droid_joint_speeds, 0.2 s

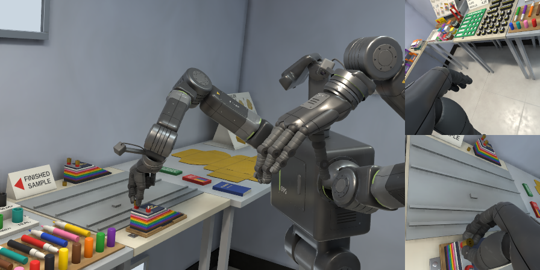R joints 129 11 -125 91 104 -98 149, 500 -132 93, 0 0 -100, 11 -99 0, 7, tips 16 35 124, 25 57 125, 6 57 124, -10 43 55, -22 42 51. L joints 20 112 24 88 110 -89 7, 382 494 354, 0 0 -100, -100 0 0, 96, tips 15 12 123, 21 -106 124, 4 -106 125, -13 -107 122, -28 -104 102. Torso joints 212. Base. Camera 788 1195 556, -32 -93 -19, -95 31 10

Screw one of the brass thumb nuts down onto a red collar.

[-0.01, 0.00, 0.00, -0.02, 0.01, -0.01, 0.01, 0.90, -0.005, -0.030, 0.006, 0.005, 0.025, 0.005, 0.000, 0.020, 0.005, 0.000, 0.000, 0.000, 0.000, 0.000, 0.000, -0.01, 0.00, 0.00, 0.00, 0.00, 0.00, 0.00, 0.00, 0.000, 0.000, 0.000, 0.000, 0.000, 0.000, 0.000, 0.000, 0.000, 0.000, 0.000, 0.000, 0.000, 0.000, 0.000, 0.000, 0.000, 0.000, 0.00]
